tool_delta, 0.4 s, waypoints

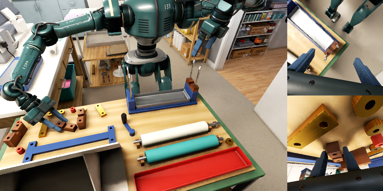R -351 514 407, 63 76 -14, 21 0 98, 37. L 237 271 599, -18 97 19, 75 0 66, 94. Base. Camera 548, 0 66 75, 100 1 0

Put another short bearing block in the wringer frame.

R502500503500501500500 L500500500 B500500500
